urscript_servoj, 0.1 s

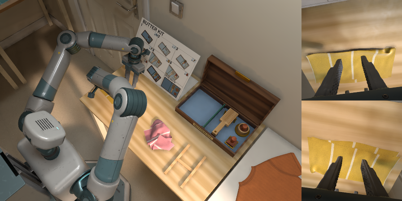R joints 138 -6 -114 105 -61 59 95, 477 135 68, 26 0 -96, 0 100 0, 45. L joints 114 25 -105 84 -56 97 -124, 593 135 69, -26 0 -97, 0 -100 0, 46. Torso joints 453. Base. Camera 98 -557 1259, 36 38 -85, 71 -71 -2
servoj([2.4133, -0.1089, -1.9888, 1.8300, -1.0593, 1.0226, 1.6645]) # right
rq_move(164) # right
servoj([1.9823, 0.4414, -1.8331, 1.4671, -0.9807, 1.6852, -2.1632]) # left
rq_move(163) # left
set_torso([0.453])
set_base([0.000, 0.000, 0.0000])

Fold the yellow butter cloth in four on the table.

servoj([2.4006, -0.1639, -2.0301, 1.8656, -1.0999, 0.9569, 1.7804]) # right
servoj([1.9393, 0.4583, -1.8408, 1.5395, -1.0225, 1.6347, -2.1665]) # left
set_base([0.000, 0.000, -0.0002])
